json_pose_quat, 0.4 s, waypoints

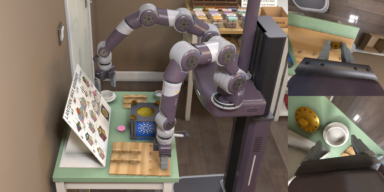R 566 -212 70, 0 0 -100, -74 -67 0, 92. L 335 312 28, -1 0 -100, 9 100 0, 37. Base. Camera 552 1551 1213, -9 -82 -56, -100 9 1
{"right": {"position": [0.566, -0.212, 0.070], "rotation": [0.002, 0.913, -0.408, 0.001], "gripper": 0.092}, "left": {"position": [0.335, 0.312, 0.028], "rotation": [0.006, -0.045, -0.999, 0.002], "gripper": 0.037}, "base": [0.000, 0.000, 0.000]}

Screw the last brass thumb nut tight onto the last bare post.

{"right": {"position": [0.565, -0.213, 0.070], "rotation": [0.002, 0.913, -0.408, 0.000]}, "left": {"position": [0.333, 0.312, 0.024], "rotation": [0.001, -0.045, -0.999, 0.002], "gripper": 0.018}}
